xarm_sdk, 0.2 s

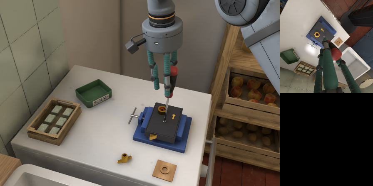R 482 -401 200, -14 0 -99, -99 9 14, 37. Camera 395 221 714, 19 -73 -66, -96 -28 4
arm.set_servo_cartesian([481.5, -400.9, 199.5, 171.8, -0.5, -95.0])
arm.set_gripper_position(246)

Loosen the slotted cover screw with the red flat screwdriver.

arm.set_servo_cartesian([481.1, -396.9, 198.5, 171.9, 0.0, -75.2])
arm.set_gripper_position(99)
